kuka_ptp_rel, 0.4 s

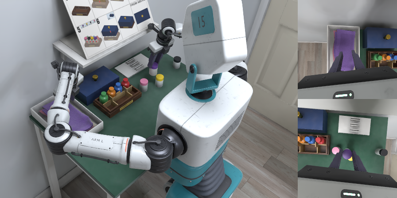R joints 74 61 -66 106 -106 93 -131, 504 -324 144, 25 -3 -97, -13 -99 0, 39. L joints 87 34 -83 85 78 -79 -122, 602 150 141, 30 -12 -95, 10 -98 15, 37. Torso joints 327. Base. Camera -263 754 1194, 41 -58 -70, -76 -64 8

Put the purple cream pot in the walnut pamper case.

R: PTP_REL {A1 0.30, A2 -8.88, A3 -0.67, A4 0.95, A5 -2.92, A6 2.89, A7 6.86}
R: GRIP(35.1)
L: PTP_REL {A1 -0.17, A2 0.03, A3 -0.08, A4 0.06, A5 -0.14, A6 0.18, A7 0.06}
SET_torso({t1 2.0})
